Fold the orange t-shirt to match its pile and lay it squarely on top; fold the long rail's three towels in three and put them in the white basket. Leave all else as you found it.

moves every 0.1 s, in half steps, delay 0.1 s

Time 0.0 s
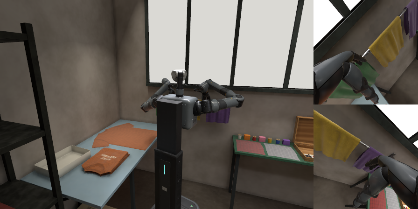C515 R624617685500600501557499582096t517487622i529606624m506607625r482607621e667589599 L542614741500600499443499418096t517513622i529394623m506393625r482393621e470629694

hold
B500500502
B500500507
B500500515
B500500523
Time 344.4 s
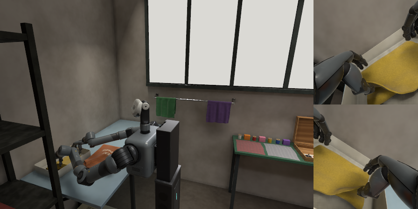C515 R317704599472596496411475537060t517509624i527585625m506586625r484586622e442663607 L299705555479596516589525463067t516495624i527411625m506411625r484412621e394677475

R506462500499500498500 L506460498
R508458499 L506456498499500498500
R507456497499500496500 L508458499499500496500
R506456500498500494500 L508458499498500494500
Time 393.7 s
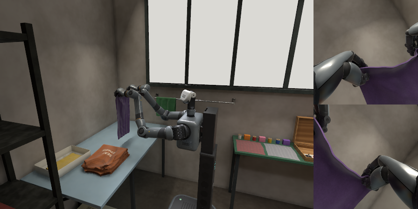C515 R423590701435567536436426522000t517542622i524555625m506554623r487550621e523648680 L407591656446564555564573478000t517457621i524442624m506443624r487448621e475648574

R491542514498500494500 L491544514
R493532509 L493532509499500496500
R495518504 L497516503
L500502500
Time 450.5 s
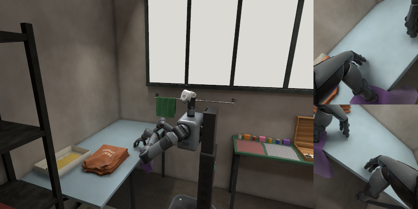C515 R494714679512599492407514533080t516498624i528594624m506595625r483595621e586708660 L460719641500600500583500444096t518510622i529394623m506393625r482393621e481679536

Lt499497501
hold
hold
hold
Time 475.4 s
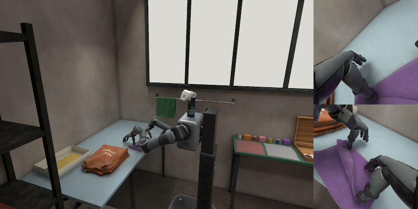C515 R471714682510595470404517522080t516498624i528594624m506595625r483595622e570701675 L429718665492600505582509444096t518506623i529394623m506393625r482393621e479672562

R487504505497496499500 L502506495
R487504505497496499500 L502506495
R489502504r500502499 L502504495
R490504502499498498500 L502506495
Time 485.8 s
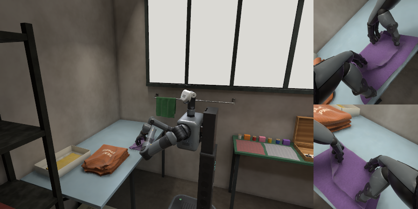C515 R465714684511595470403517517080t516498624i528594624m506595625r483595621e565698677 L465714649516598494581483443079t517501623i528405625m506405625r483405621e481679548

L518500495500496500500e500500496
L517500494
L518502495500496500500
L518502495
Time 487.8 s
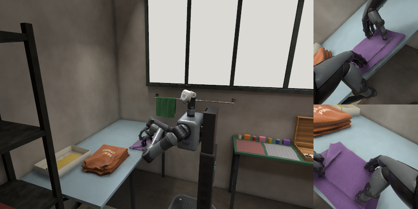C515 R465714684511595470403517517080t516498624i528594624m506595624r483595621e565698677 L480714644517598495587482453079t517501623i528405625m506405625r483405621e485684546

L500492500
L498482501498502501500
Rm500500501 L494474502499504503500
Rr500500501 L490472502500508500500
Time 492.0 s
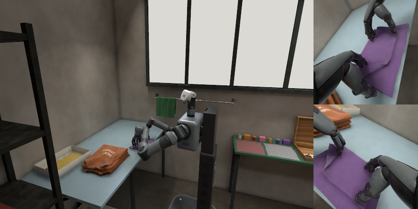C515 R465714684511595470403517517080t516498624i528594624m506595625r483595621e565698677 L454714642512598488554483418079t517501623i528405625m506405625r483405621e478675540

L511500485
Rm500500499 L511500485499498498500e499498481
L511502483
L511502485
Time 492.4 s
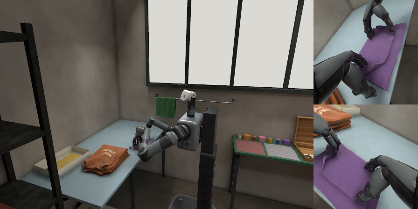C515 R465714684511595470403517517080t516498624i528594624m506595624r483595621e565698677 L456714638513598488556483419079t517501623i528405625m506405625r483405621e478675536

Rm500501500 L511500485
Rr500500499 L511500485500498500500
L511500485500496500500
Rm500501501 L512500487500496500500
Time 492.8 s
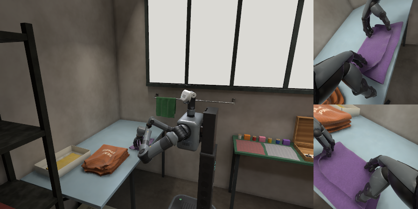C515 R465714684511595470403517517080t516498624i528594624m506595624r483595621e565698677 L459714635513598488557483419079t517501623i528405625m506405625r483405621e479676532

L512500487500496500500
L512502487500496500500
Rr500500501 L512500487500496500500
L514500486499496498500
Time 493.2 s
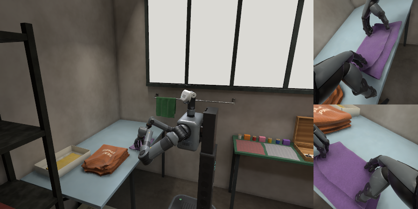C515 R465714684511595470403517517080t516498624i528594624m506595625r483595620e565698677 L462714632513599489559483421079t517501623i528405625m506405625r483405621e480677529

L514500486
L512502487500496500500
L512500487
L514500486498496501500
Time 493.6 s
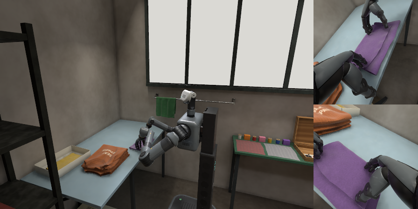C515 R465714684511595470403517517080t516498624i528594624m506595625r483595621e565698677 L465714629514598489561483423079t517501623i528405625m506405625r483405621e482678526

L514500486
L513502489499498498500
L511502489499496498500
L508500493
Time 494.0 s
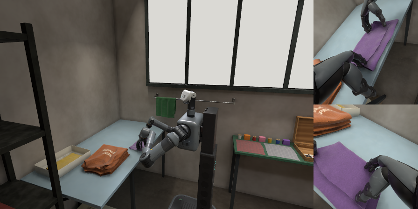C515 R465714684511595470403517517080t516498624i528594624m506595625r483595621e565698677 L468714626514598489563482425079t517501623i528405625m506405625r483405621e483679523

Rm500501499 L507500495
L503500497
hold
hold
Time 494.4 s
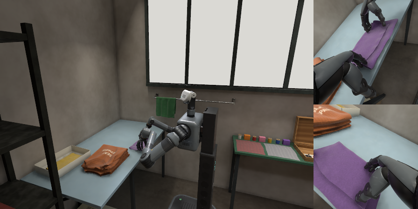C515 R465714684511595470403517517080t516498624i528594624m506595624r483595621e565698677 L469714625514598489564482425079t517501623i528405625m506405625r483405621e483679522

hold
R500496500 L501496502
R502488499m500501501 L503490501
R501478497m500500501 L507486502
R503474497 L512486504501498502500
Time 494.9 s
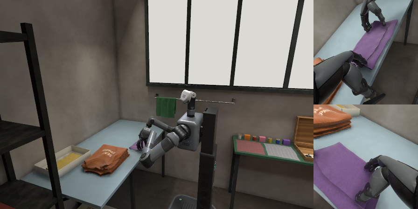C515 R465712684511595470403517517080t516498624i528594624m506596624r483595621e565698677 L469713625514598489564482425079t517501623i528405625m506405625r483405621e483679523

R507482497504502500500m500499500 L513490506503490503500
R514492497510504503500 L514496508503482503500
R522496496510504503500 L518502513503480503500
R528498496510504503500 L519502516503480503500
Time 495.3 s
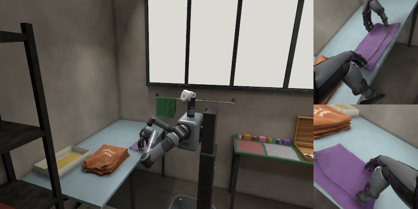C515 R468709683510596474403515519080t516498624i528594624m506595625r483595621e566698678 L472711626513599492571485431079t517501623i528405625m506405625r483405621e484680524

R532498494510504503500 L520500518504480505500
R534500493510504503500 L521502520502480506500
R533500492509504501500 L521502520501480504500
R531500492509504501500 L518502519503480503500
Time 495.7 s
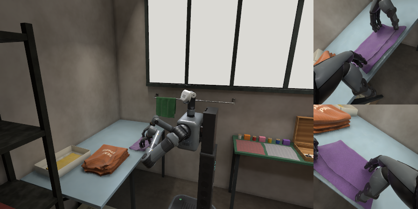C515 R475709682507598481403511524080t516498624i528594624m506595625r483595621e573701677 L477711631511599496581489443079t517501623i528405625m506405625r483405621e485684529

R529500491511506502500 L513504518504480505500
R528502489511506502500 L513506518502482506500
R527508486511506500500 L513508518501484504500e504506526
R524512484510506498500 L510510515501484504500e503504525
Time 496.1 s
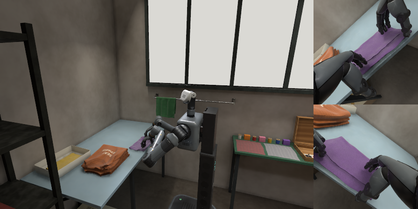C515 R481709680505599489404508529080t516498624i528594624m506595625r483595621e580703675 L480712635508600500589493455079t517501623i528405625m506405625r483405621e487687536

R518512487508506499500 L507512512501486504500
R511512489507504502500 L505510507501490502500
R504510494 L501508502
R501506497 L500508500
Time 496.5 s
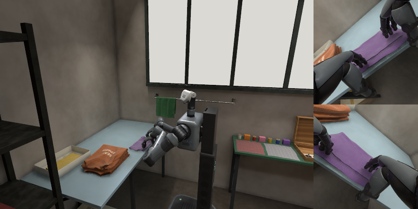C515 R484712678504600495406505533080t516498624i528594624m506595625r483595621e585704673 L481715637506600501593495464079t517501623i528405625m506405625r483405621e488688540

R500504500 L500510500
R500506500 L500510500
R500506500 L500508500
R500504500 L500508500
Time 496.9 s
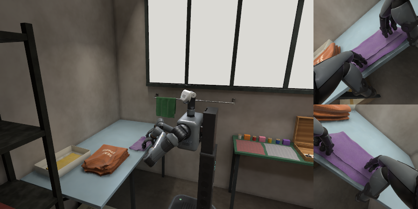C515 R484713678504600495406505532080t516498624i528594624m506595625r483595621e586704673 L481717637506600501593495464079t517501623i528405625m506405625r483405621e488688540

R500504500 L500510500
R500504500 L500508500
hold
R500502500 L502504499
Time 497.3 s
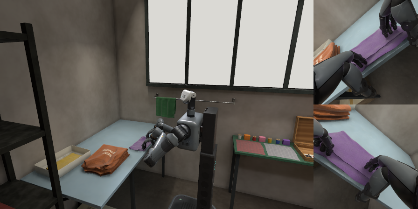C515 R484714678504600495406505532080t516498624i528594624m506595625r483595621e587704673 L481718637506600501593495464080t517501623i528405625m506405625r483405621e489689540

hold
hold
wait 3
R499498498 Lm500501500
hold
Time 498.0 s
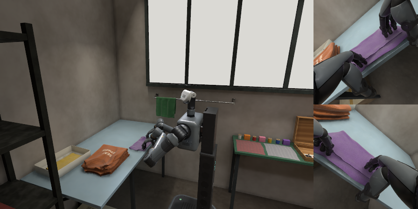C515 R484714678504600495406505532080t516498624i528594624m506595625r483595621e587704673 L481718637506600501593495464080t517501623i528405625m506404625r483405621e489689540

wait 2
R500502500
R500506500
R502508499
R503506501
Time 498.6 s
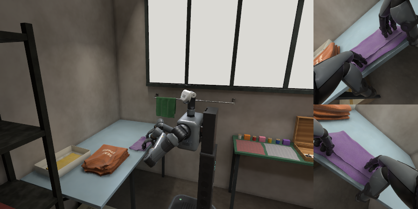C515 R484715678504600495406505532080t516498624i528594624m506595625r483595621e587704672 L481718637506600501593495464080t517501623i528405625m506405624r483405621e489689540

hold
R501500504
R503500507
R504500509
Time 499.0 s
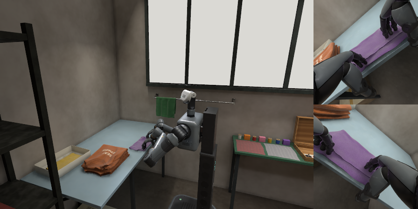C515 R485715678504600495406505532080t516498624i528594624m506595625r483595621e588704672 L481718637506600501593495464080t517501623i528405625m506405624r483405621e489689540

R504500509 Lm500501501
R504500511
R504500511 Lm500502501
R504500511
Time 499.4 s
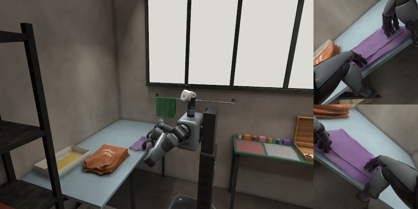C515 R486715680504600495406505532080t516498624i528594624m506595625r483595621e588704673 L481718637506600501593495464080t517501623i528405625m506405625r483405621e489689540

R504500511
R504500509 Li500501500
R503500507 Lm500501500
R502500506
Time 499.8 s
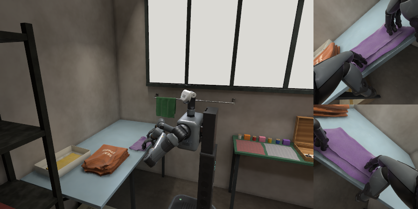C515 R487715683504600495406505532080t516498624i528594624m506595625r483595621e589704673 L481718637506600501593495464079t517501623i528405625m506405625r483405621e489689540

hold
Lm500501500
hold
Li500499500
hold
R499500496
R499502492
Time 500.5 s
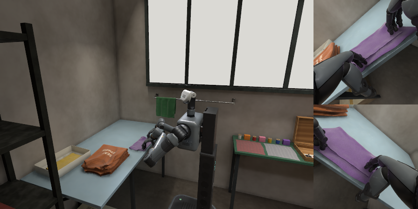C515 R487715683504600495406505532080t516498624i528594624m506595625r483595621e590704674 L481718637506600501593495464079t517501623i528405625m506405625r483405621e489689540

R498502490
R497504493
R496506495
R499508496 L500502500
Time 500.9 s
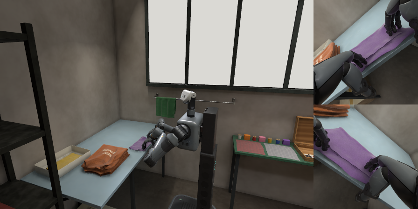C515 R487716682504600495406505532080t516498624i528594624m506595625r483595621e590704673 L481718637506600501593495463079t517501623i528405625m506405625r483405621e489689540

R500506500 Lm500501500
R501504504 Lm500501500
R503502507 Lm500500501
R504502509i500501500 Lm500500501
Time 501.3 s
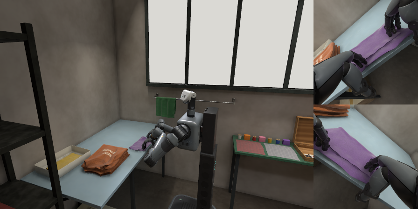C515 R486716681503600495406505532080t516498624i528594624m506595624r483595621e590704673 L481718637506600501593495463079t517501623i528405625m506405624r483405621e489689540

R504504511
R504504511 Lm500500499
R504502511i500500501
R505502513
